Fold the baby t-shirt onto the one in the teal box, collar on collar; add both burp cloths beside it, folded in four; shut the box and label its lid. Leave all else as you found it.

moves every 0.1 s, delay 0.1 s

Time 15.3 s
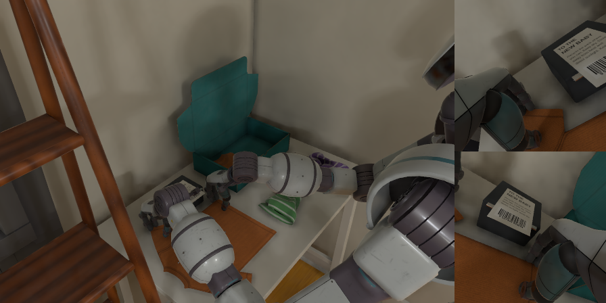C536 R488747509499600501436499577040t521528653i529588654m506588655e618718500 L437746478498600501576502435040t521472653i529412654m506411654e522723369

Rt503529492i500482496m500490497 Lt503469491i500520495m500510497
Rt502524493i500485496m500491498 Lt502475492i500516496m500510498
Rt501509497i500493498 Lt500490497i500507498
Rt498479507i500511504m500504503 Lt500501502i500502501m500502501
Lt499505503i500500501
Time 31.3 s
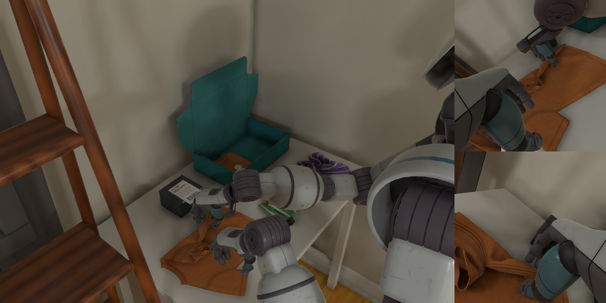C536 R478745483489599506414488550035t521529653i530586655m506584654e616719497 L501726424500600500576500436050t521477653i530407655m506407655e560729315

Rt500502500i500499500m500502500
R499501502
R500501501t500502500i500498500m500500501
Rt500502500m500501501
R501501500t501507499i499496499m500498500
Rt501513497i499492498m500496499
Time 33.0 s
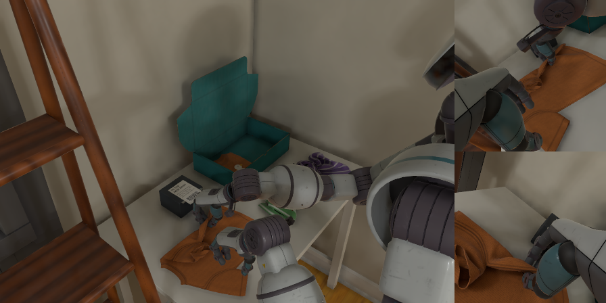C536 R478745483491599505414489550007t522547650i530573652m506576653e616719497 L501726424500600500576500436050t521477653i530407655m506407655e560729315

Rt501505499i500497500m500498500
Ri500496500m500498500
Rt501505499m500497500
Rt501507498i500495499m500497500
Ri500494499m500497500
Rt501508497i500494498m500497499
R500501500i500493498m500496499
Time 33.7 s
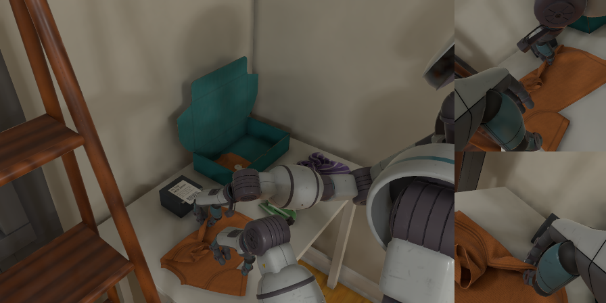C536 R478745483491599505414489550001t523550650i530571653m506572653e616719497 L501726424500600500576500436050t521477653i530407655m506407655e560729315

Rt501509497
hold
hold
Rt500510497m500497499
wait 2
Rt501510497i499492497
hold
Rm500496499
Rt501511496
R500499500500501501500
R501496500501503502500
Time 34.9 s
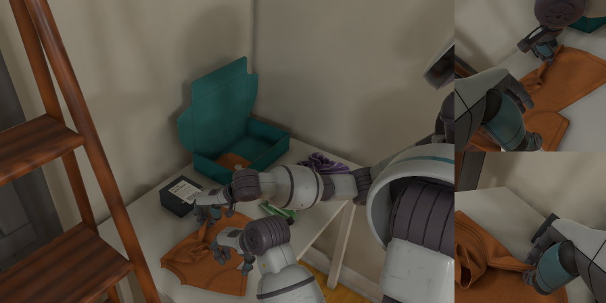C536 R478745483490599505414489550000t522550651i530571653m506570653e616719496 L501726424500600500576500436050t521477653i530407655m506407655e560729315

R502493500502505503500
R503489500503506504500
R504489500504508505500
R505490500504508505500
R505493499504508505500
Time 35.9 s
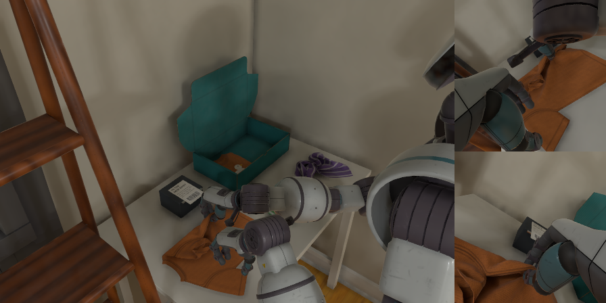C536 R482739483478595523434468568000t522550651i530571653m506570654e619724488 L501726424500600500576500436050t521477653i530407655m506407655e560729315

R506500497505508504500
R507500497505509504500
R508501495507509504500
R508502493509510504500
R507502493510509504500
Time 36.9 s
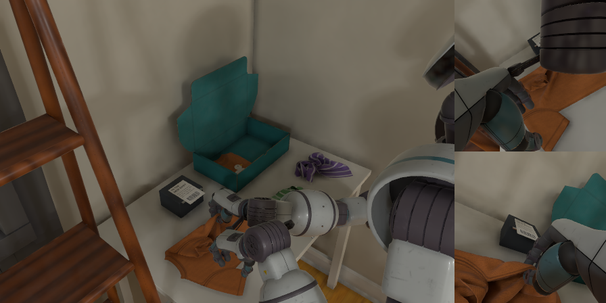C536 R488738482473592529452461578000t522550651i530571653m506570654e622729480 L501726423501600504578502437050t521477653i530408655m506407655e564728313

hold
hold
R499504495512501498500e493497502
R499505495511498497500 Li501498499
R499505497509494496500
R498505498507492496500
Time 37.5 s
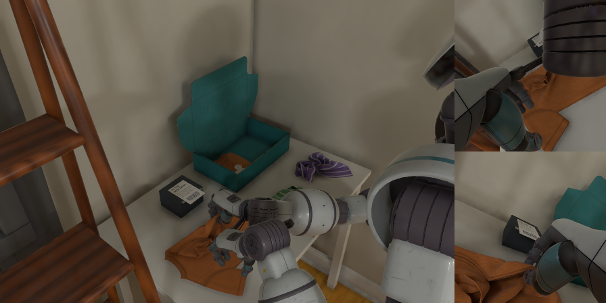C536 R487739481473592529447460575000t522550651i530571653m506570654e623728482 L501726423501600504577502437050t521477653i530406654m506407655e563729313

R498504501504491495500
R498504501501490495500 Li499501501
R499503501499489496500e505493519
R499503501497488496500 L500500500
R499503502496488496500 Li500501500
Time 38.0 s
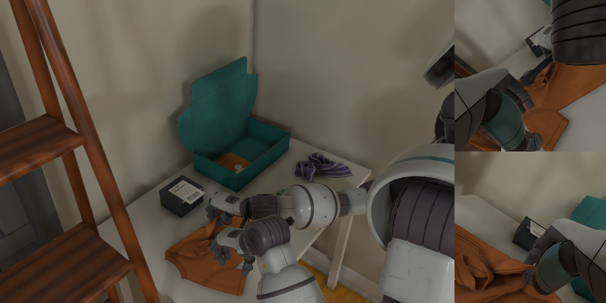C536 R486741481474593526431464563000t522550651i530571653m506570654e625726490 L501726424500600500576500436050t521477653i530406655m506407655e560729315

R499503501496488496500
R499502501497490497500
R499501501497493498500
R499501500498496499500
R500500500
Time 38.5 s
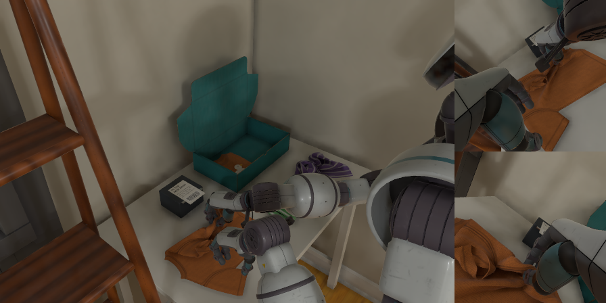C536 R486743481476596516419471552000t522550651i530571653m506570653e627722497 L501726424500600500576500436050t521477653i530407655m506407655e560729315

hold
R500500500499500500500
R500500500
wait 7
Rt500506498i500494498m500498499
Rt499498501i500499500m500502500
Rt499489502i500507501m500508501
R500499500t499488502i500508501m500508501
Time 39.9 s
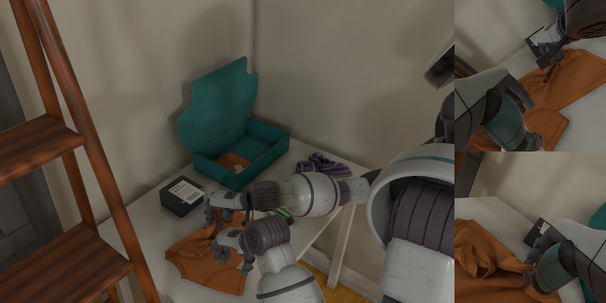C536 R486743481476596515419472551003t522548652i530571654m506571654e627722498 L501726424500600500576500436050t521477653i530407655m506407655e560729315

hold
Ri500502500
Rt500499500
Rt500499500i500501500m500501500
Rt500497500i500503500m500503500
R500497500499499499500t500498500i500502500m500502500 L499500500t501498500i500502500m500502500
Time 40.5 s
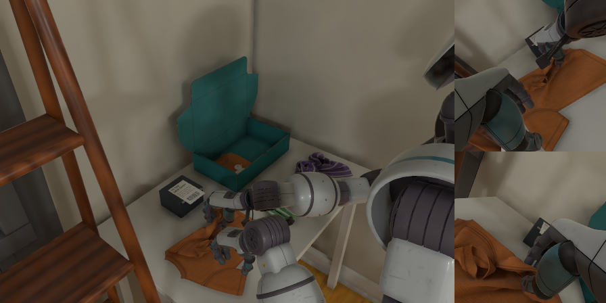C536 R486743481476596515419472551021t521538653i530578654m505579655e627722498 L501726424500600500576500436050t521477653i530407655m506407655e560729315

R500486501498495497500t500496500i500504500m500504500 L492499503t501497500m500501500
R500476502497491494500t500499500i500501500m500501500e490484521 L483498506t501490498i500506499m500503499
R500476504497489492500t500496500i500504500m500504500e489480526 L477498509t500498500i500503500m500503500
R500481504497487493500t500498500i500501500m500501500 L475499510t500497500i500504500m500505500
R501487505498485495500t500495500i500504500m500504500 L476500510
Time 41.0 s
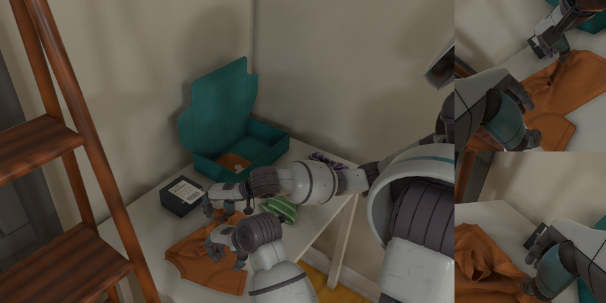C536 R486735481482598510412480543029t521534653i530583654m505583655e624717505 L495725426500600500576500435040t522471652i530412654m506410654e555729318

R502491506499484496500t500499500i500501500m500501500 L478500509t500495499i500504499m500501499
R502495506499484496500t501496500i500504500m500504500 L480500509t501485497i500510498m500504499
R501496507499485496500t501499500i500501500m500501500 L479500510500500501500t500500501i500502500m500503500
R500496508499485497500t500496500i500504500m500504500 L480501510t499501501i500500501m500503501
R500497508499484497500t500499500i500501500m500501500 L480501509t499501501i500499501m500500501
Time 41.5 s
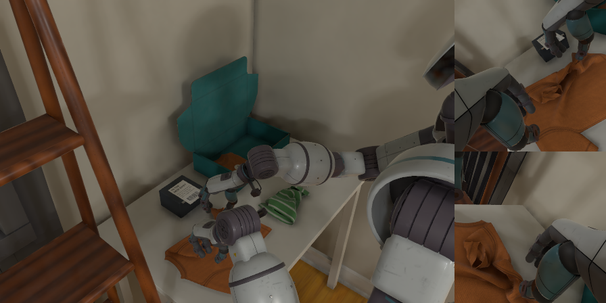C536 R487730484488599504402488518038t521529653i530587654m505587655e624708516 L483725432500600500576500435025t522463652i530420653m506415654e546728325

R500498508499484497500t500496500i500504500m500504500 L481500509t501487497i500508498m500503499
R500499509499484496500t500498500i500501500m500501500 L482500510t500499500i500501500m500503500
R500499508499484496500t500496500i500503500m500503500 L483501511t500501500i500499500m500501500
R500499508499484497500t500499500i500501500m500501500 L483502511t500496500i500502500m500502500
R500500508500484497500t500497500i500503500m500503500 L483501511t500503501i500499501m500501500
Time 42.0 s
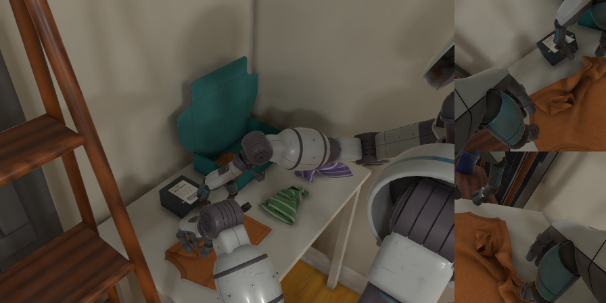C536 R488729488494600500401494489045t521525653i530591654m505591655e624699525 L474725437500600500576500435022t522462652i530420654m506418654e539728332

R500500508500485498500t500499500i500501500m500501500 L484501512t500500501i500502501m500504500
R499500508500485498500t500497500i500503500m500503500 L485503512501501500500t499501501i500502501m500504501
R499502508500484499500t500499500i500501500m500501500 L485505512500502500500t500497500i500505500m500504500
R498502507500484499500t500497500i500503500m500503500 L485507512500503500500i500502500m500501500
R499504507500484499500t500499500i500501500m500501500e492489506 L485508512t501490498i500507498m500503499
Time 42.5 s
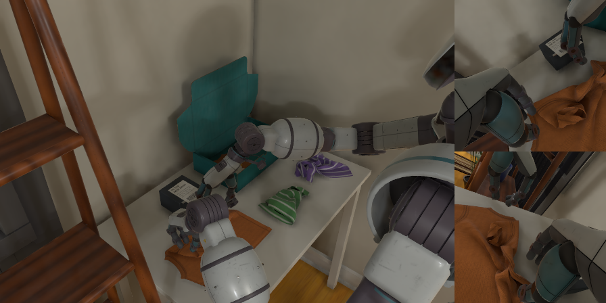C536 R488730492497600500409497458051t521522653i530594654m505594655e621691531 L464727445500600499575499434016t521460653i529424655m506423654e532726339

R498505508500484499500t500497500i500502500m500502500 L485510512501502501500t500498500i500502500m500503500
R498506509500485499500t500498500 L486511512501503501500t500499500i500502500m500501500
R498506508500485499500t500497500i500502500m501502500 L486512513t501491497i500507498m500504499
R498506508500485499500t501499500 L487513513500502500500t499500500i500502500m500502500
R498506507500487499500t501498500i500502500m500502500 L490511511500502500500t500501500m500501500
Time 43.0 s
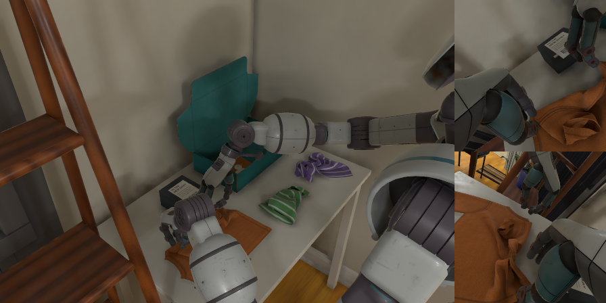C536 R487732497499600499425499434058t521519653i530597654m506597655e615687532 L457733452500600500572500430001t522451651i529432653m506427654e529726344

R498505505501491499500 L493507508t500494499i500504499m500502499
Rt500499500 L497504503t500502501i500499500m500502500
R500500500500499500500 Lt500498500i500502500
Lt501490497i500508498m500504499
Lt500503501i500498501m500499501
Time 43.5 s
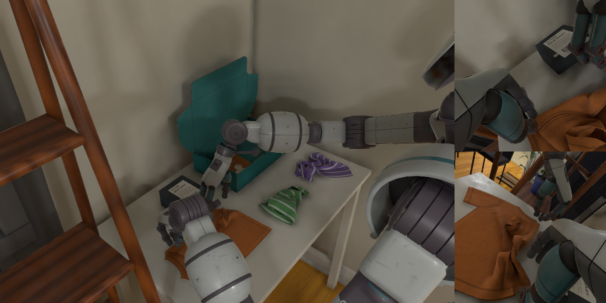C536 R487734498499600500433499426060t521518653i530598654m506598655e613686531 L455736454500600500571500429000t522451652i529432654m506430654e529726345

Lm500499501
hold
hold
R500501501
hold
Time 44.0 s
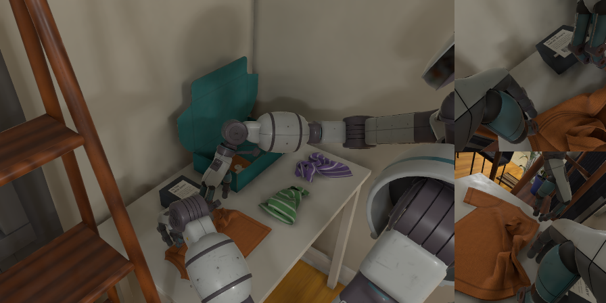C536 R487734498499600500433499426060t521518653i530598654m506598655e613686531 L455736454500600500571500429005t522454653i530429655m506429655e529726345

hold
hold
R500503500 L500502501
R499506500500499500500 L501504501
R499511501 L501507501
R498513501499499500500 L501509500
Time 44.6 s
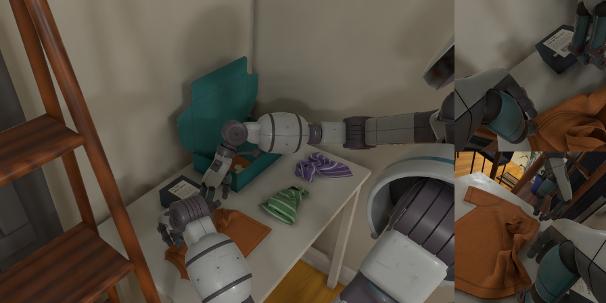C536 R487736499499600500433499426060t521518653i530598654m506598655e613687531 L455736455500600500571500429005t522455653i530429655m506429655e529726345

R498515501499499501500 L501510500
R498515501499499501500 L502510500
R499515501499498501500 L502509501
R499514501 L502509501
R498511501 L501508501
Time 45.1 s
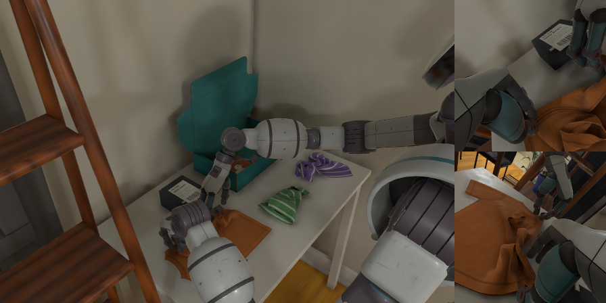C536 R486743499498600498435497424060t521518653i530598654m506598655e612690528 L456741455500600500571500429005t522455653i530429655m506429655e531727344

R498508501500499501500 L501506500
L500503500
L500502500
R501501500
hold
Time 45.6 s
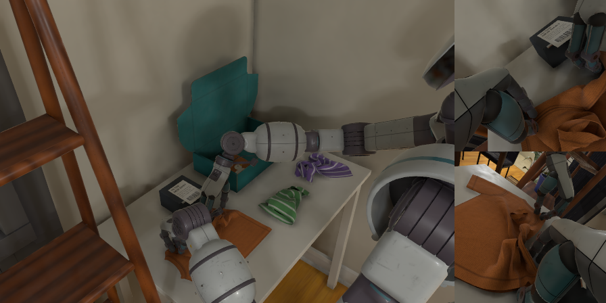C536 R485747499497600498436497423060t522518653i530598654m506598655e612691527 L456744455500600500571500429005t522455653i530429655m506429655e532727344

Rt500502500i500498500m500498500
R500502500t500503500
Rt501509499i500495499m500497499 L500501500
Rt501516498i500491499m500495499 L500502500
Rt502524496i500486498m500492498
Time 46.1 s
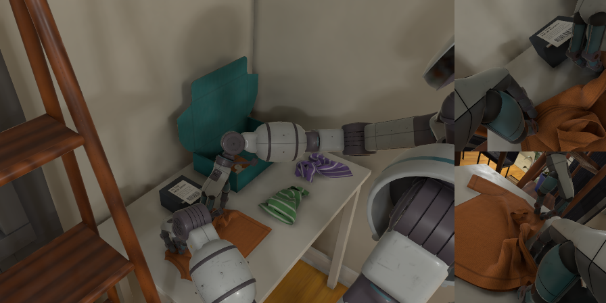C536 R485747500498600498436497423052t521522653i530594654m506596654e612691527 L456744455500600500571500429005t522455653i530429655m506429655e532727344

Rt501517497m500493499
Rt500505500i500496500m500495500
R500500500t499496502m500497501
Rt499494502
Rt499494501i500502501
R500501500t499492501i500504501m500501500 L500501500
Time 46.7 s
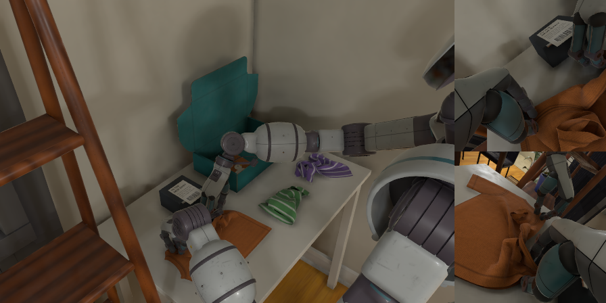C536 R485747499497600498436497423027t522538651i530583653m506587654e612691527 L456744455500600500571500429005t522455653i530429655m506429655e532727344

Rt499490502i500505501m500503501
Rt500491502
Rt500491501
Rt500496501i500499500m500498500
Rt500498501i500498500
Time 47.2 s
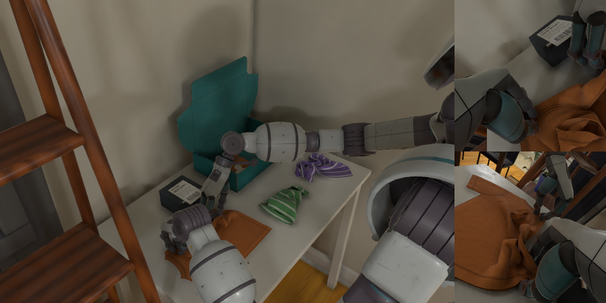C536 R485747499497600498436497423038t521530653i530589654m506589655e612691527 L456745455500600500571500429005t522455653i530429655m506429655e533727344

Rt500500501i500499500
Rt500502500i500497500m500497500
Rt500505499m500497499
Rt501513497i500492498m500495498
R500503500t502520495i500488497m500493498
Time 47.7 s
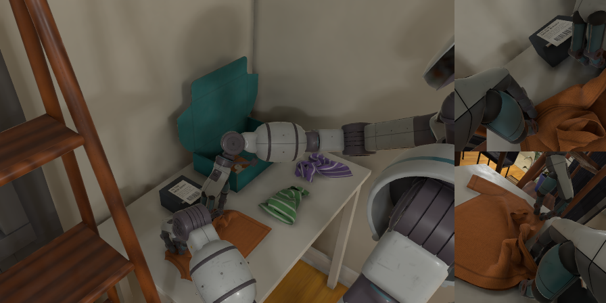C536 R485747500498600498436497423034t522531653i530585654m506585654e612691527 L456745455500600500571500429005t522455653i530429655m506429655e533727344

Rt502520495i500488497m500493499
Ri500491498m500495499
Rt500504499i500496499m500497499 L500500500
R500500500t500502500i500497500m500497500
Rt499500501i500498501 L500501500
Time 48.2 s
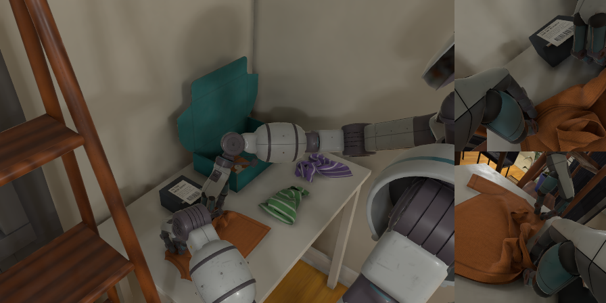C536 R485747499497600498436497423003t523551649i530573652m506576652e612691527 L456745455500600500571500429005t522455653i530429655m506429655e533727344

Rt500505499i499495499m500497500
Rt500505499m500497500
Rt501508498i500493498m500496500
hold
Rt501510496i500490497m500496499
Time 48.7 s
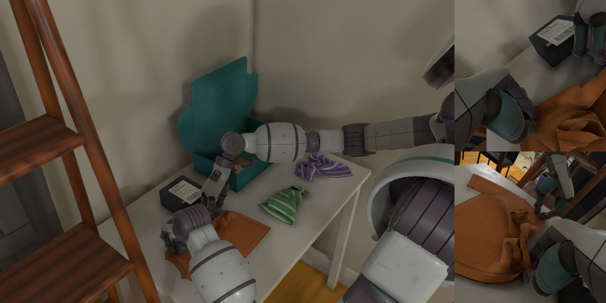C536 R485747499497600498436496423000t523552650i529572653m506572653e612691527 L456745455500600500571500429005t522455653i530429655m506429655e533727344

Rt501512496i499489497m500496499
Rm501496499
R500501500t501513495i500489496
Rt501514495i500488496m500495499
hold
Rm500495498
Rt501515494i500487495
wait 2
R501499501499502501500
R502497503498504502500 L500501499
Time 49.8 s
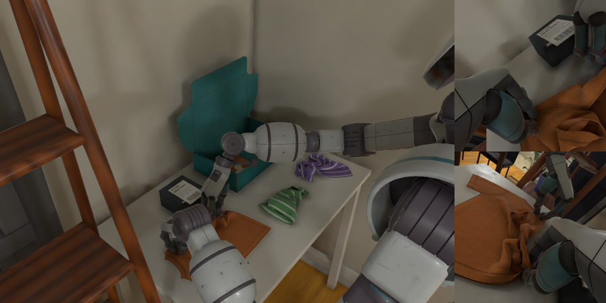C536 R485747499497600497436496423000t523551651i530571654m506568653e612691527 L456745455500600500571500429005t522455653i530429655m506429655e533727344

R503493505496506503500
R504491505495508504500e518502506 L499501499
R504492506495508505500e520503506 L499501498
R503494507495508505500e520506503 L499500497
R503498506496509505500 L499501497
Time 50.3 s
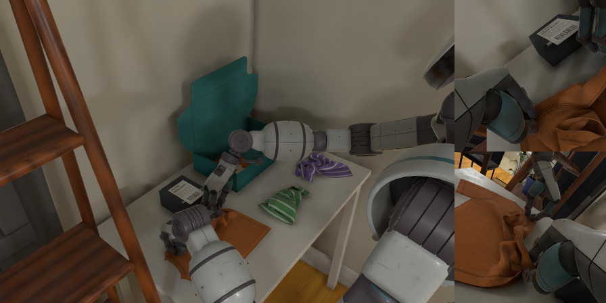C536 R486744502491599492428488432000t523552651i530571654m506568653e619693529 L456745454500600500571500429005t522455653i530429655m506429655e533727343

R503498506496509505500 L498500497
R503499506497509505500 L498500497
R502500507497509505500 L498500497
R501501507497509505500 L498500496t499500501
R501501507497510505500 L498501496
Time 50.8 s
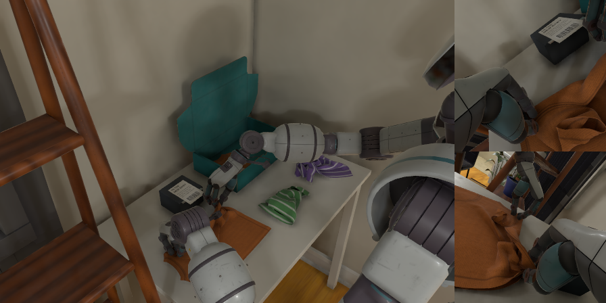C536 R488743505480597488419477445000t523552651i531571654m506568653e629697529 L455745453500600500571500429005t522455653i530429655m506429655e533727342

R501501507498510505500t501515494 L497500496
R501500508498509505500 L497500495
R499500509497510505500 L497500495t500500499
R498501509497510504500t501513496i499489496m500497499 L497501495
R499502508497510504500t500510497i499491497m500498499 L497501495
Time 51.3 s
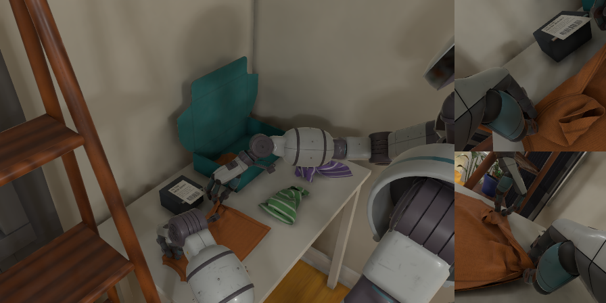C536 R488743509469594488414467461000t523552651i531571654m506568653e638702527 L453745450500600500571500429005t521454654i530429655m506429655e532726340

R499500508498509505500i499490497 L497500494
R500501506498507504500t501512496i499488496m500496499 L498500495
R499500506499505503500t501514495i499487496 L498500496
R499501503499503502500i499487495
Rt501515494i500486495m501495498
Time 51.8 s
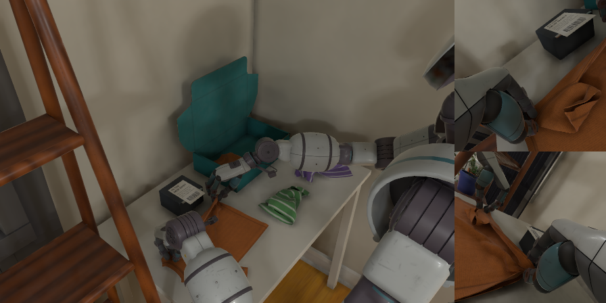C536 R487743513461591489412460476000t522552651i530571654m505568653e643706524 L452745448500600500571500429005t521455653i530429655m506429655e532726338

Rt502516494i500486495
R500499500
Rt501517493i499485494m500495497
Rt501518493m500494497
hold
R501500500500501500500
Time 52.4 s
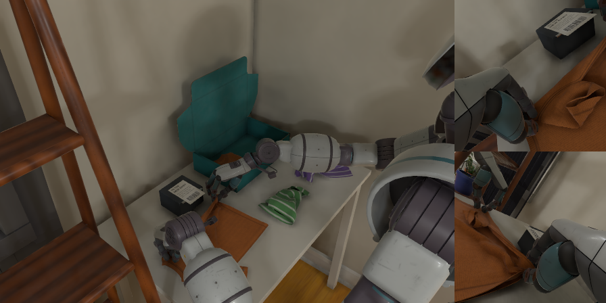C536 R487743513460591489412459476000t523552652i530570654m506567653e643706524 L452745448500600500571500429005t521455653i530429655m506429655e532726338

R502498499500504501500
R503497498500506502500
R505495497500509503500
R506494498500510503500
R507495497500511503500 L500501500
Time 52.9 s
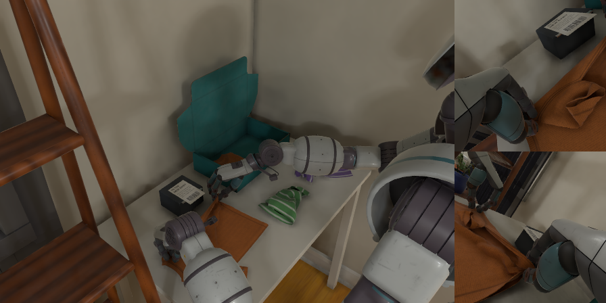C536 R488742512457590492411457484000t522552652i530570654m506567653e647709521 L452745448500600500571500429005t521455653i530429655m506429655e532726338

R506495497500511503500
R506497496500511503500
R506497496500511504500
R507499496500511504500
R507499496500510504500
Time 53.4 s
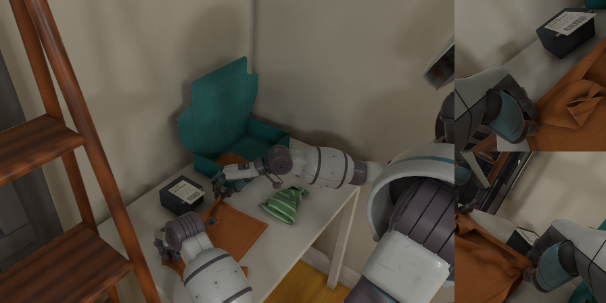C536 R491739511452588501412452502000t522552652i531570654m506567653e652720507 L452746448500600500571500429005t521455653i530429655m506429655e532726338

R506500496501510504500 Li501501500
R507501496502510505500
R507501495502511505500
R507501495502511505500 Li500500499
R507502495502510505500
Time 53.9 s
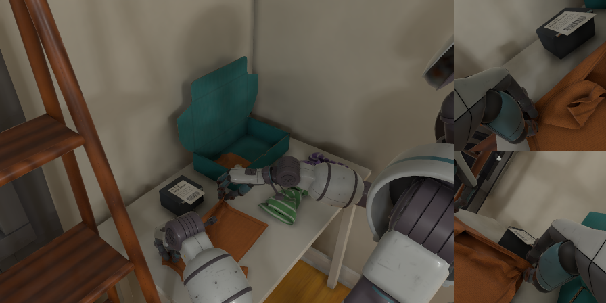C536 R494739509446583511418445517000t522552652i531570654m506567653e656732485 L452746448500600500571500429005t521455653i531430655m506429655e532726338

R507503495502510505500e504514454
R507503494502510505500e504511458 Li499500500
R507503494502510505500e503510455
R507504494502510505500e500509446
R506504495502509505500e497506446 Li500500501
